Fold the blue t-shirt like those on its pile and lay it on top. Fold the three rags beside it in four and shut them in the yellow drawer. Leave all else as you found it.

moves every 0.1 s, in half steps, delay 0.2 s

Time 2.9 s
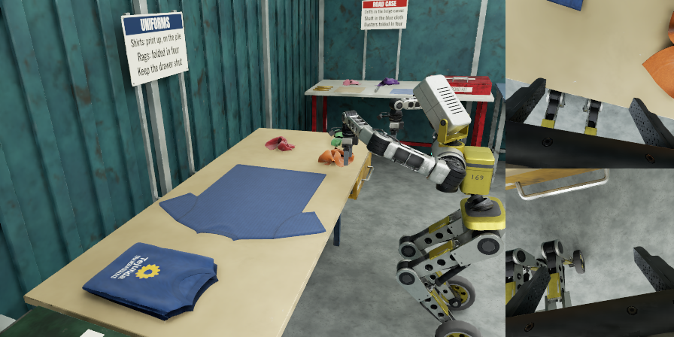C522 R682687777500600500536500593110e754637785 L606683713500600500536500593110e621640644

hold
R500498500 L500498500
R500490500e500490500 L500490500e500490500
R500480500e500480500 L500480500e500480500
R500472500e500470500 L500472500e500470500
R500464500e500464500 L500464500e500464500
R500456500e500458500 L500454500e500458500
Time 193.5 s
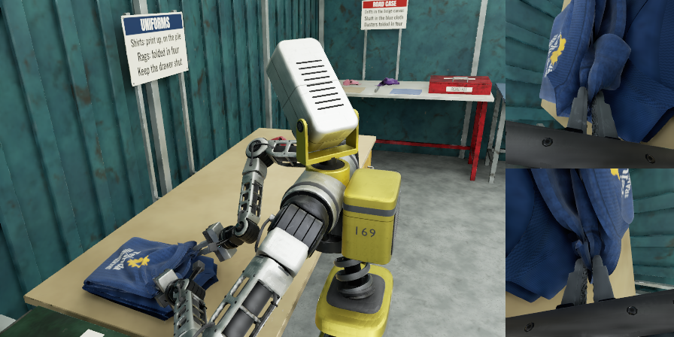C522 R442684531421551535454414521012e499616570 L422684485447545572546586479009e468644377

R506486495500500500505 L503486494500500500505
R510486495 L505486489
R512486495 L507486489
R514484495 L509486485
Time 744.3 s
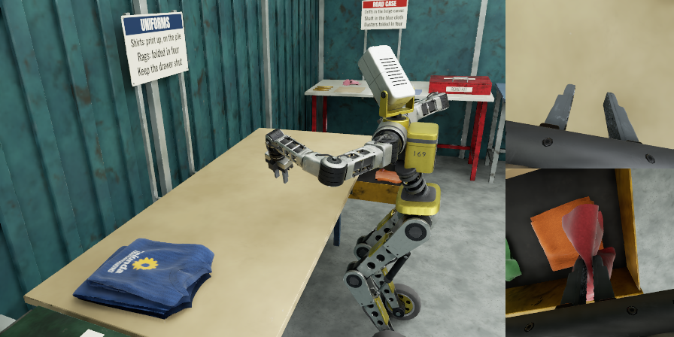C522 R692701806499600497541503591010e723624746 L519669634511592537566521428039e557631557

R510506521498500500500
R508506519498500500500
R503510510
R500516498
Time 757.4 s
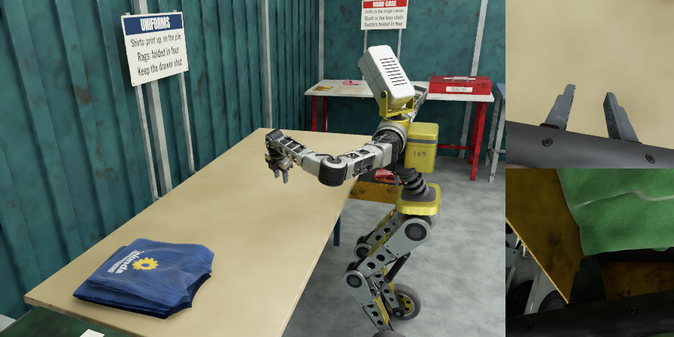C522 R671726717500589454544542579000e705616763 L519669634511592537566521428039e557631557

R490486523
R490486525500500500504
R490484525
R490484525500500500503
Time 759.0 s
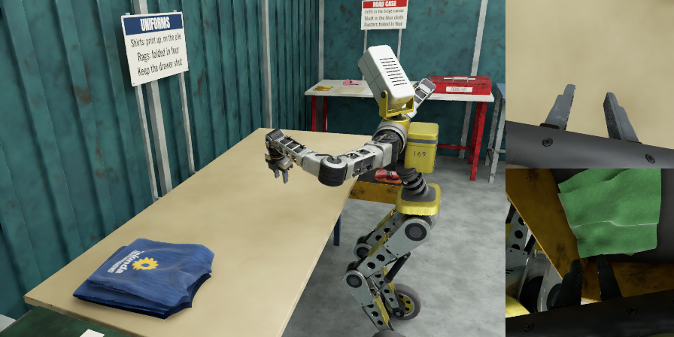C522 R666715733500588453544542579020e709609757 L519669634511592537566521428039e557631557

R511506529527494489500
R509506531527494489500
R511506529527494489500
R509506529527494489500
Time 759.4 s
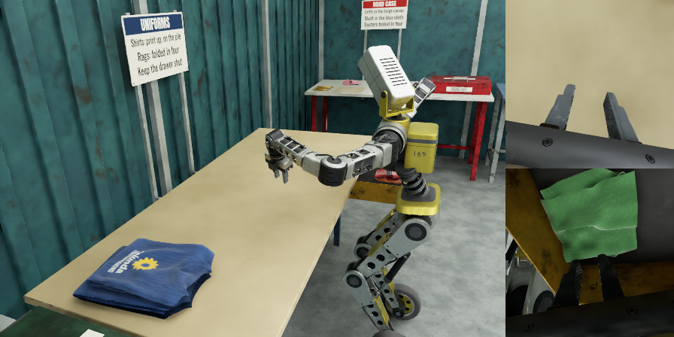C522 R668716739508595470544523587023e709608757 L519669634511592537566521428039e557631557

R509504531527494489500
R511506531527494489503
R511512531525496489500
R511516533525496489500
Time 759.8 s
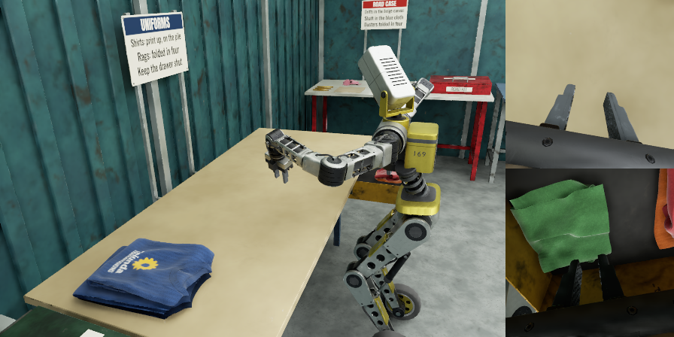C522 R670717745517598491541502591026e707609759 L519669634511592537566521428039e557631557

R512518535527494489500
R511516533527494489503
R511516531527494489500
R511516533527494491500
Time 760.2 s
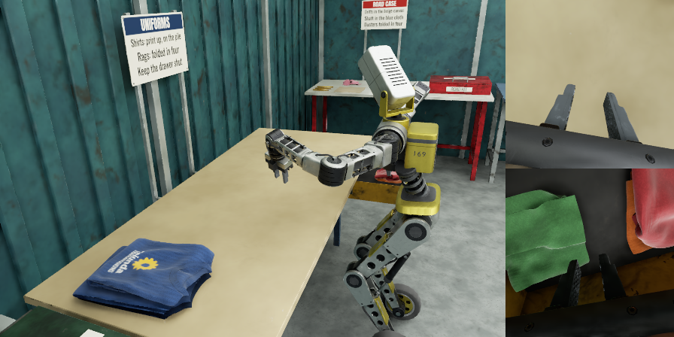C522 R672721753525596510537481591029e704614764 L519669634511592537566521428039e557631557

R511516533527494489500
R509516531525496489500
R506510518516498494500
R503502506
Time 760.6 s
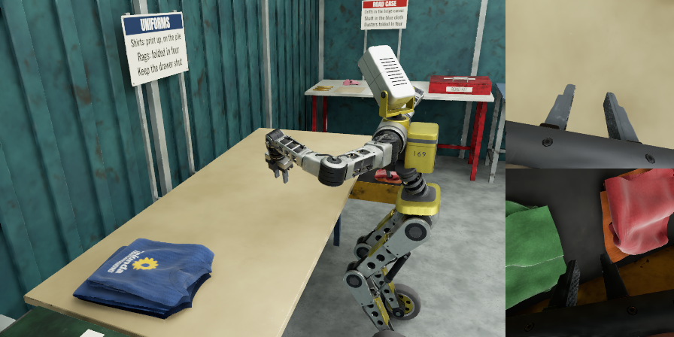C522 R674725760531590530531461587029e699622769 L519669634511592537566521428039e557631557

hold
R500500500
R500500502500500500505
R507500507494500505500
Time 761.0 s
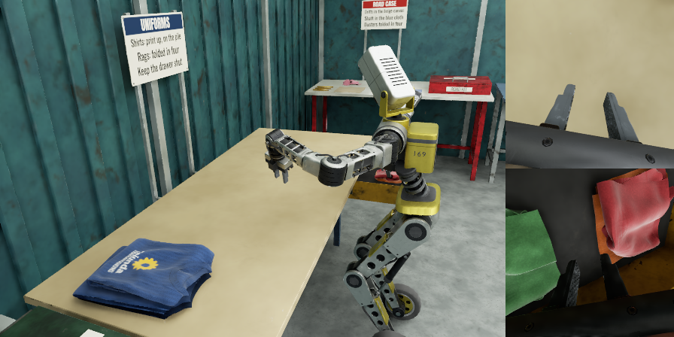C522 R675725760532589532530458586029e698623769 L519669634511592537566521428039e557631557

R512498515491500509504
R514496519489502511500e531458471
R512496519487502513504
R512496519487502513500
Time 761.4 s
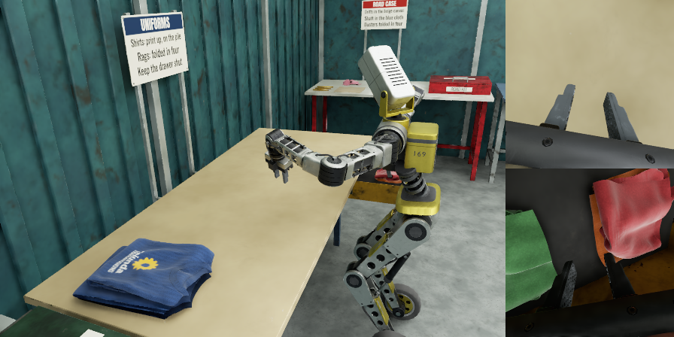C522 R677724763527592527533465588038e703616765 L519669634511592537566521428039e557631557

R512494519487500513504
R512494519487500511500
R512494521489502511504
R512496519489502511500
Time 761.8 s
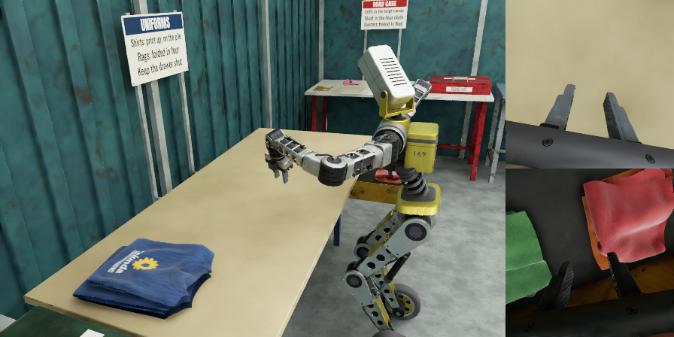C522 R679723767518597518536477590046e706608759 L519669634511592537566521428039e557631557

R512498519489502513500
R510504517489502511500
R507512513489500511503
R505518510491500509500
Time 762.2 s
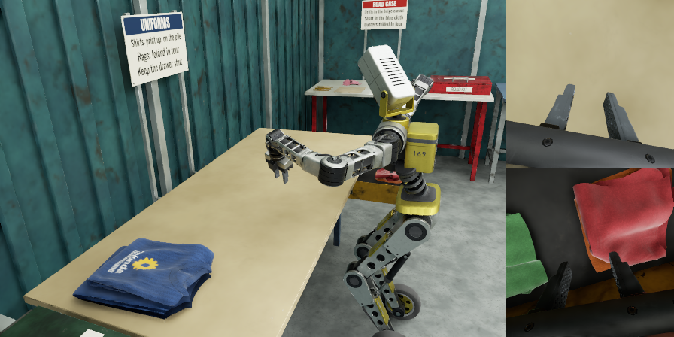C522 R682723771510599510539487591050e706603758 L519669634511592537566521428039e557631557

R505520510491500509500
R507520507489500509500
R507518509491500509500
R503520508
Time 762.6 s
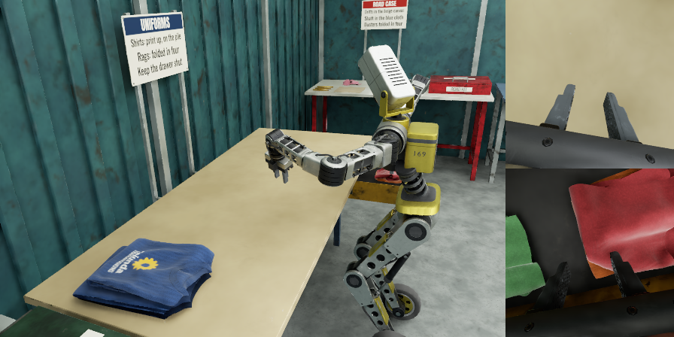C522 R683727773502600502540497592053e702604761 L519669634511592537566521428039e557631557

R500522504
R500522500
R500522500
R500522500
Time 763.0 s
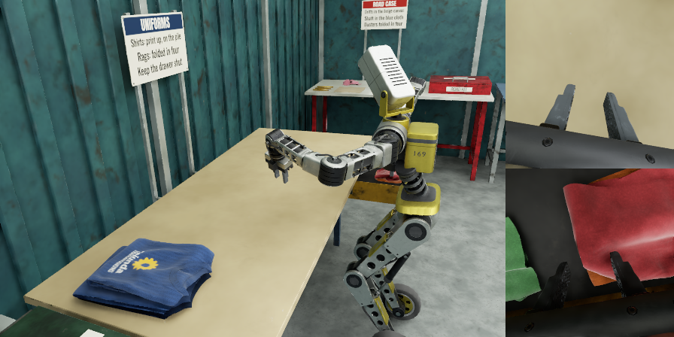C522 R684732774500600500540500592053e700607764 L519669634511592537566521428039e557631557

R500522500
hold
R500504500
hold
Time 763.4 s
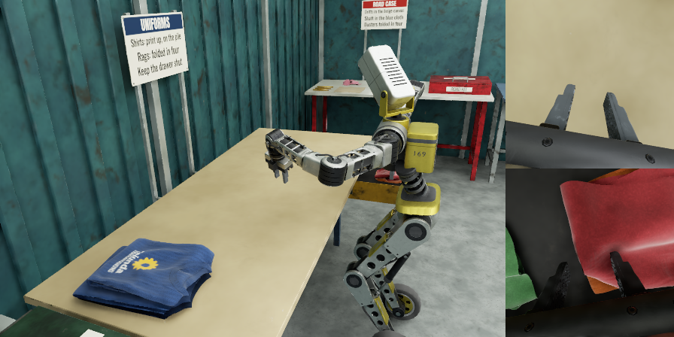C522 R684736774500600500540500592053e700611766 L519669634511592537566521428039e557631557

hold
R502500502500500500497
R502500504500500500492
R503500506
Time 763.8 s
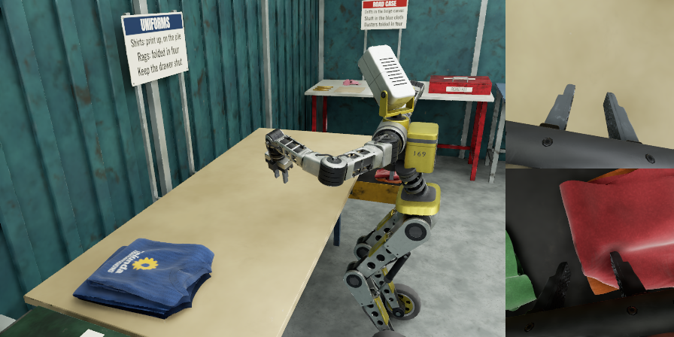C522 R684736774500600500540500592051e700611766 L519669634511592537566521428039e557631557

R503500506500500500496
R502500504
R500500504500500500495
R501500506
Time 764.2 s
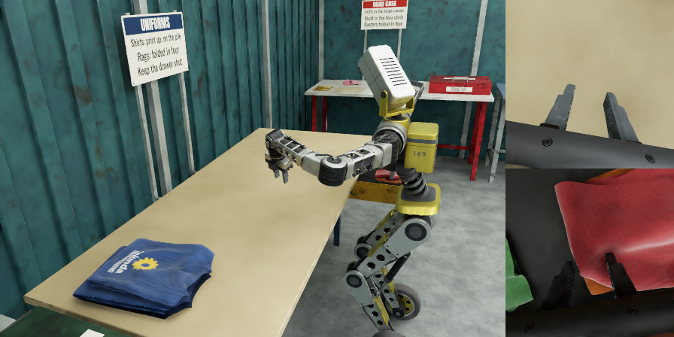C522 R684736775500600500540500592041e699611766 L519669634511592537566521428039e557631557

R503500506500500500495
R502500504
R502500504500500500496
R503500506
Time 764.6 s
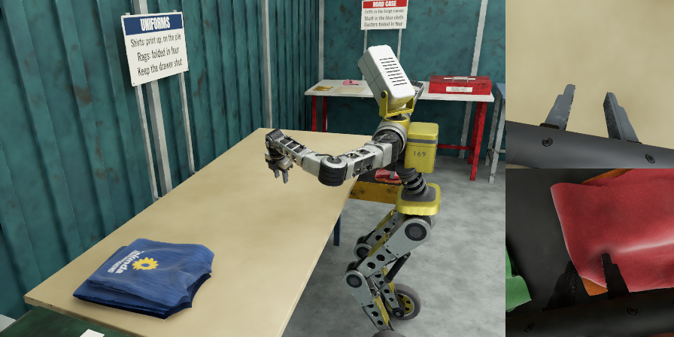C522 R685736776500600500540500592031e699611766 L519669634511592537566521428039e557631557

R503500506500500500495
R500500504
R500500504500500500496
R503500506
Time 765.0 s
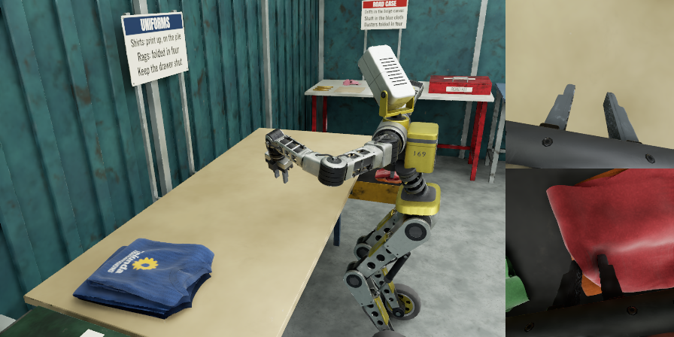C522 R685736777500600500540500592022e699611766 L519669634511592537566521428039e557631557

R503500506500500500495
R502500504
R502500504500500500493
R503500508500500500493
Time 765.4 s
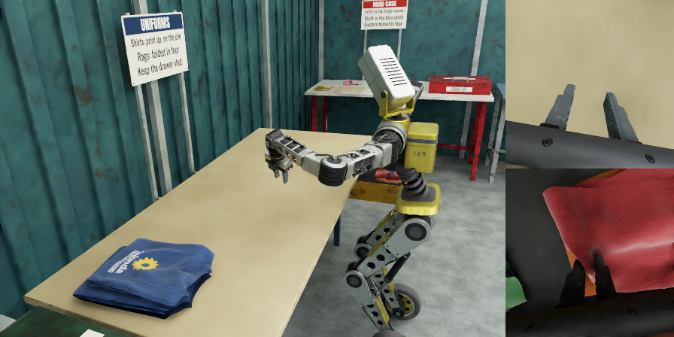C522 R685736778500600500540500592013e699611766 L519669634511592537566521428039e557631557

R505500510
R503500508
hold
hold
